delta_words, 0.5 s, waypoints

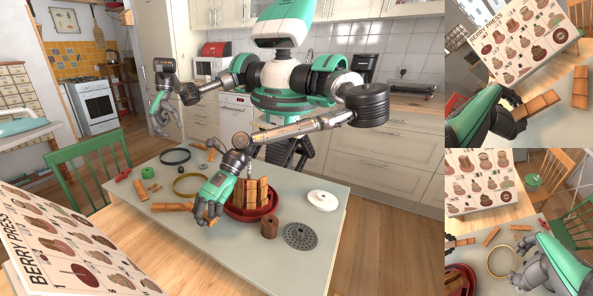R -183 270 683, 53 81 -25, -84 48 -24, 40, tips 15 19 124, 24 74 125, 6 74 125, -10 40 66, -21 39 60. L -52 428 428, -13 99 -7, 62 13 77, 23, tips 15 -30 123, 24 -67 125, 6 -68 125, -10 -41 61, -21 -40 55. Base. Camera 595, -1 45 89, 100 3 0

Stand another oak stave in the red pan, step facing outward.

R right 0 close 1t500500500i500500500m500500500r500499500l501500500 L left 31 up 36 away 124 tipaway 1 ccw 17 tipleft 28 close 15t503471488i498515496m499514495r500500498l500499499 B500500500
